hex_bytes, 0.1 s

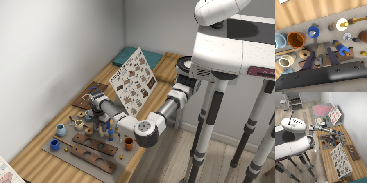R -188 1054 952, 0 100 0, 87 0 -49, 41. Base. Camera 1126, 1 64 77, 100 -1 0

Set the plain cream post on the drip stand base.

8008018057FA80280EA0C800800800
